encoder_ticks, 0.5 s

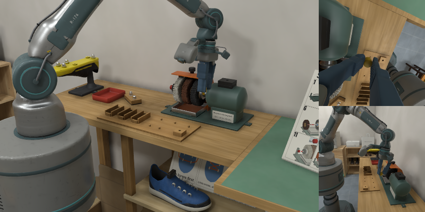R joints 27 36 89 -5 62 -120, 531 -274 156, -15 -1 -99, -98 -10 15, 19. Torso joints 161. Base. Camera -480 -954 569, 70 62 -37, 65 -76 -3
2353,2454,3065,1991,2755,684,19,161,0,0,2048

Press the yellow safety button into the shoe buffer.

2330,2595,2699,2001,2976,686,0,161,0,0,2048
